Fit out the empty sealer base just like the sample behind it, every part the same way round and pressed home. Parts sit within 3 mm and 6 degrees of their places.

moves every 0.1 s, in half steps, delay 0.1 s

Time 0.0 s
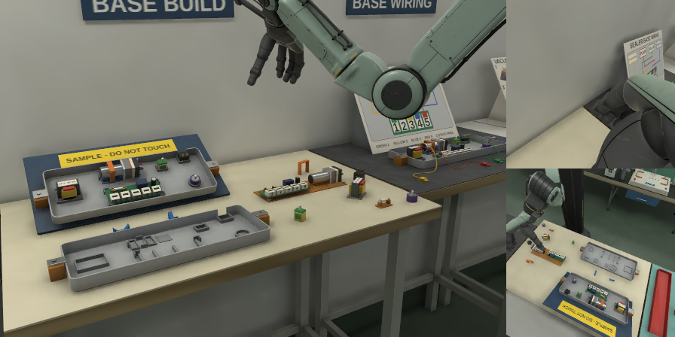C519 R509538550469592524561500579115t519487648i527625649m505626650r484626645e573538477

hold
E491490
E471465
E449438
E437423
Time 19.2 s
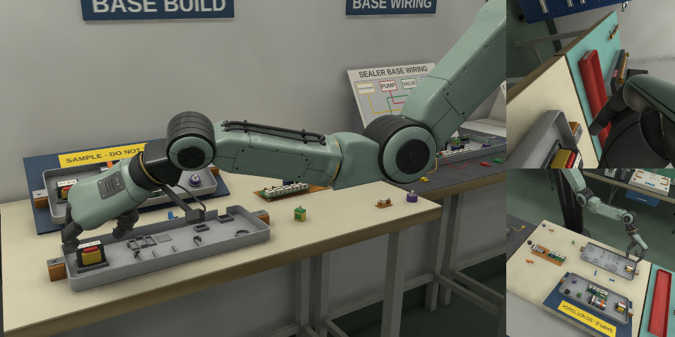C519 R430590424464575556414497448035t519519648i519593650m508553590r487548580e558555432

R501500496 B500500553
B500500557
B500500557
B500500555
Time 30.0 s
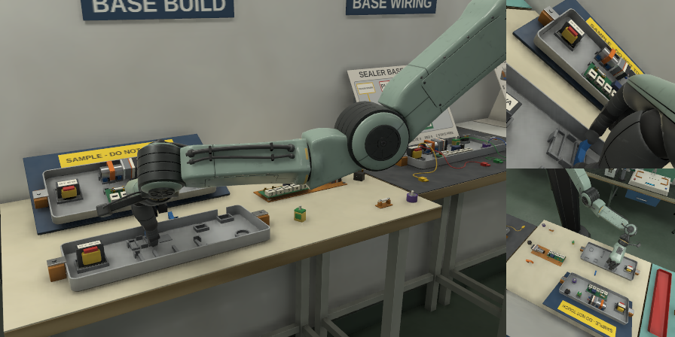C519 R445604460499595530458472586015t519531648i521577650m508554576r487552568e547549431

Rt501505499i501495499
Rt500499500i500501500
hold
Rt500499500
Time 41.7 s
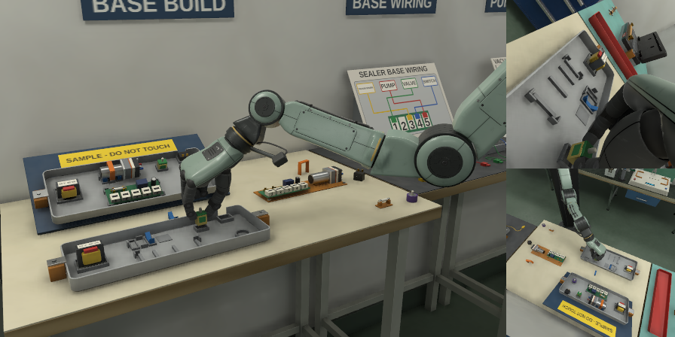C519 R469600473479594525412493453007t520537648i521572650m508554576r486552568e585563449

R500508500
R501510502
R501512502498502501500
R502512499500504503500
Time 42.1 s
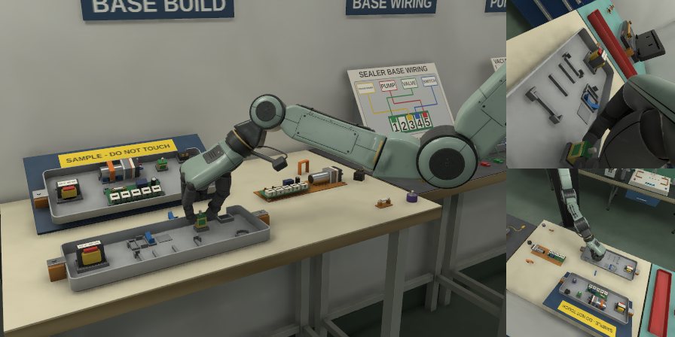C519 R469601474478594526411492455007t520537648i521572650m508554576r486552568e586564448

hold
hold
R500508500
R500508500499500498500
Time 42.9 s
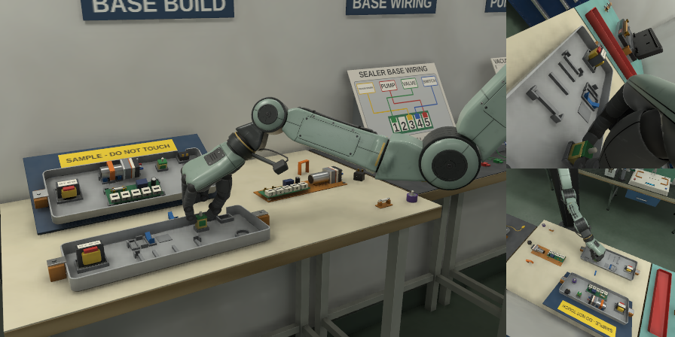C519 R469602474478594526410490457006t519537648i521572650m508554576r486552568e587564448

R502518499i504471488
R502524496498502501500t505530489i502471487
R500530497498504501500
R502532499498504501500
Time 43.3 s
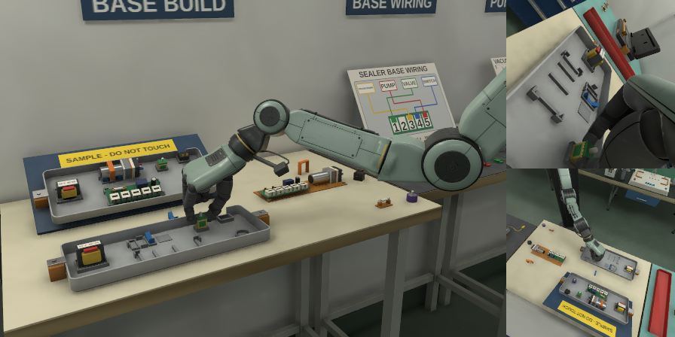C519 R469603473476594525410488458006t518538648i521572650m508554576r486552568e588565448

R500534500497502500500t505530489
R502530499
R499532498499500498500
R499530498
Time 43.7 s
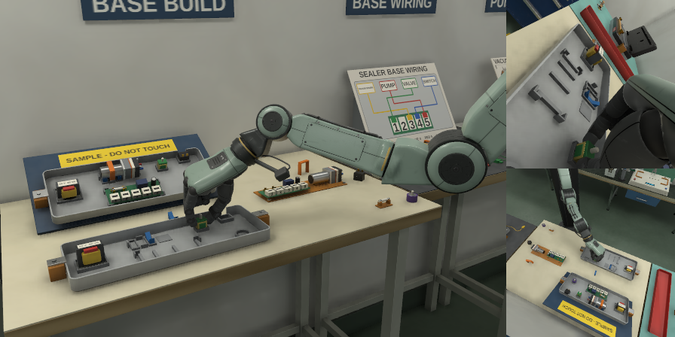C519 R470604473475594525409486460005t516538648i521572650m508554576r486552568e589566447

R500518500499498496500
R498508501501494492500
R498502501503492490500
R498496501503492493500
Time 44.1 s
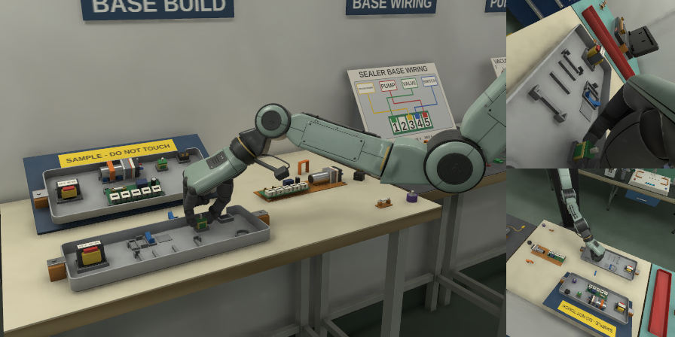C519 R469604473477594525410489459006t517538648i521572650m508554576r486552568e588565447

R500496500502494496500
R500498500
hold
hold
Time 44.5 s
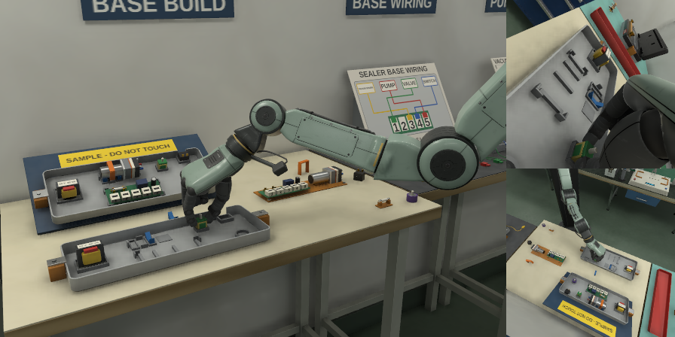C519 R469603473479594526411492455006t518538648i521572650m508554576r486552568e587564448

Rt502516496i503485495
R501494502t500499500i500499500
R503490500i500501500
R504484502
R506476505498504501500t500500499i500500499
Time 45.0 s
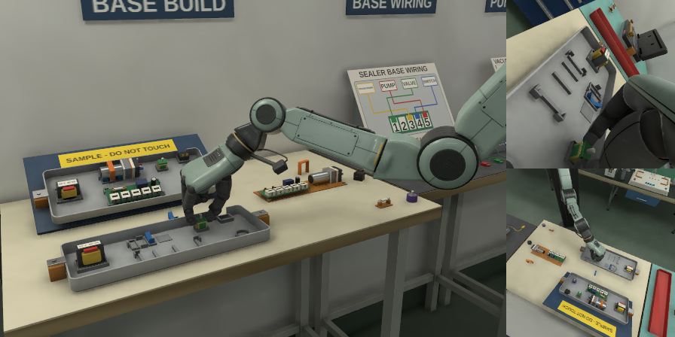C519 R470602474479594526411492455009t518536648i521575650m508554576r486552568e587564448

R511472509494508502500t500499500
R524472520488516504500t500495500i499505500m500500502r500499502
R535472532486524508500t501492500i499509500m500501505r500498506
R550476543481534511500t501490500i499511500m500499505r501497508
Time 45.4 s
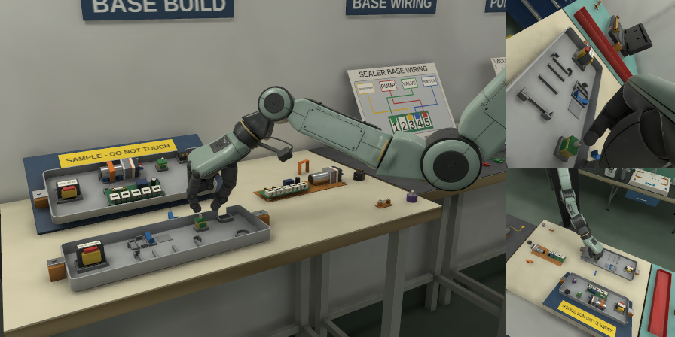C519 R474595478478595521407486467015t519532648i521578650m508554578r486551570e591567449

R561480555476542514500t501490500i499512500m500499508r501498508
R572484564474550516500t500489500i499512500m500500505r500499506
R578488570474554516500t500489500i499511500m500500507
R583494573475556513500t500489500i500511500r500500502
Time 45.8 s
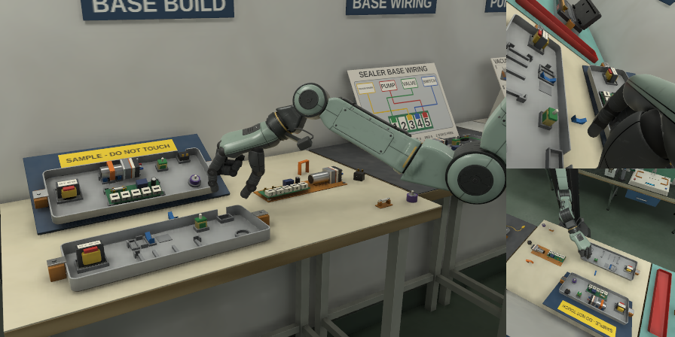C519 R487591489474596513404473500033t519520648i519592650m508553585r486548578e601572449

R585498575474556511500t500490500i500510500
R585500575474556508500
R583504573472556502500
R576506569472554498500
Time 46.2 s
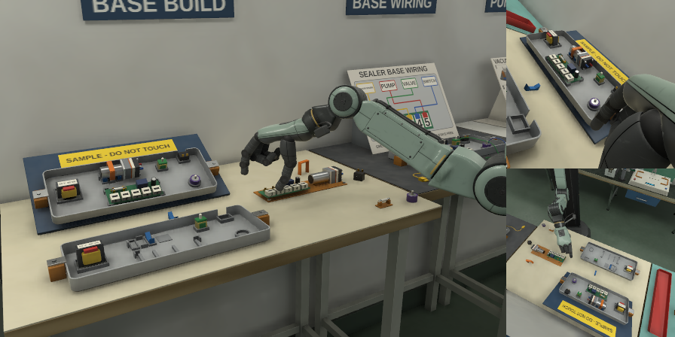C519 R506591505470595505416471546049t519509648i519603650m508553589r487548580e615577447

R569510564472550498500
R560510558472544498500
R552508549474538498500
R542506539479532498500
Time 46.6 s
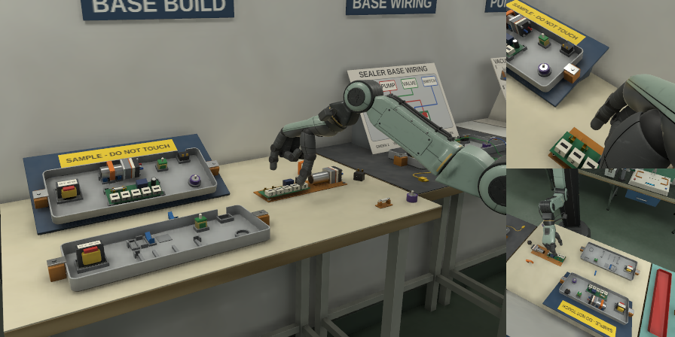C519 R520593518470595494438485577050t519509648i519603650m508553589r487548580e619578448

R534506530482524498500
R523506523487518499500
R516506516492514499500
R510504508
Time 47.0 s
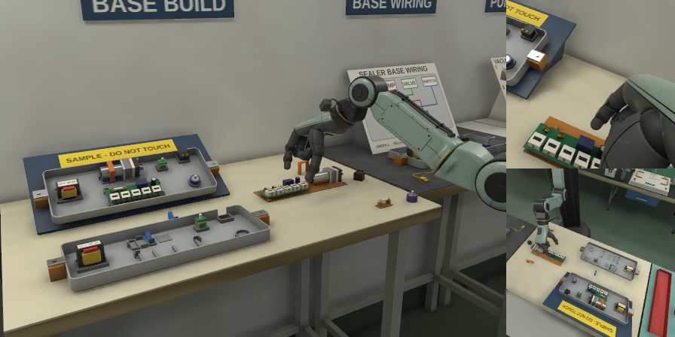C519 R527594524468594487453496588050t519509648i519603650m508553589r487548580e619577451

R504500502
R500500500500500500500
hold
R497500502t500504500i500497500
R490506510t500507500i500494500
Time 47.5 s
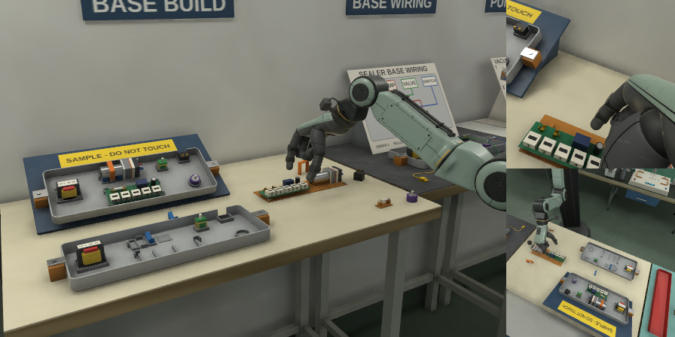C519 R528594525468594487454497589050t519509648i519603650m508553589r487548580e619577452

R482514515t500507500
R480524517t500505500i500494500
R482530515t500504500i500495500
R490532510t500504500i500495500
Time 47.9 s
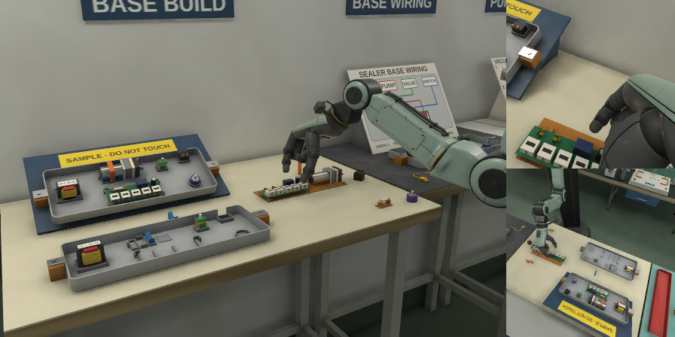C519 R524597528468594486454497589040t519516648i519597650m508553589r487548580e617576453

R495528503t500504500i500495500
R500522500t500503500i500495500
R500514500t500503500i500495500
R500508500t500503500i500496500
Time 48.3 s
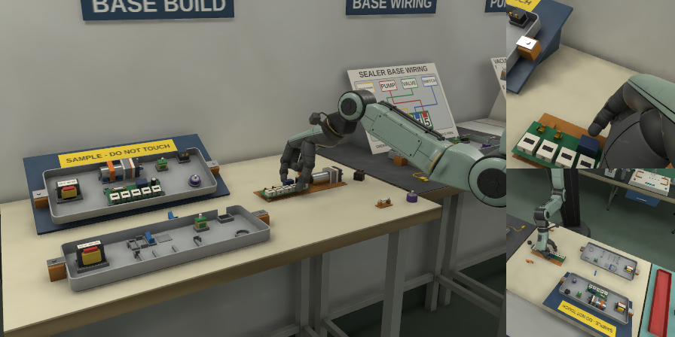C519 R523604529468594487454497589031t519521648i519590650m508553589r487548580e617576453

Rt500503500i500496500
Rt500504500i500496500
Ri500496500
Rt500504500i500496500
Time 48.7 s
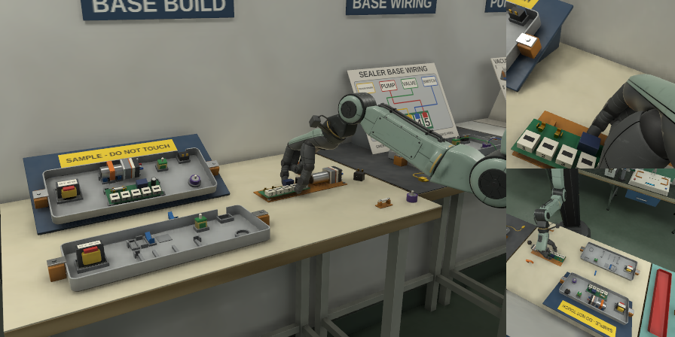C519 R523604529468594487454497589026t519524648i520586650m508553589r487548580e617576453

Rt501500500i500499500
Rt501509499i501491498m500500499r500500498
Rt502518496i503482495m500500496r500500496
Rt502525494i504476493
Rm500500496r500500496
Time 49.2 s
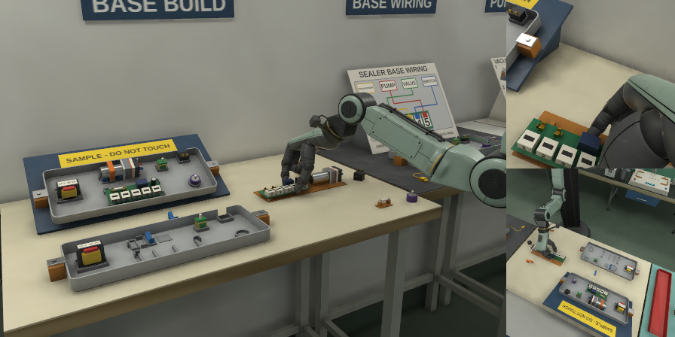C519 R523604529468594487454497589023t520526648i520583649m508553588r487549578e617576453

Rt502524494i504476493m500500496r500500497
Rm500500496r500500497
Ri503476493m500500496r500501497
hold
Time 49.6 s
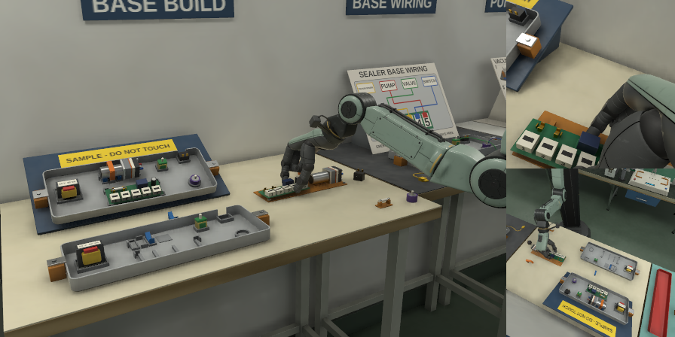C519 R523604529468594487454497589022t519527648i521582649m508553582r487549573e617576453

R500498500t502525494m500500496r500501497
R499486498
R495474493m500501497r500501497
R486464480
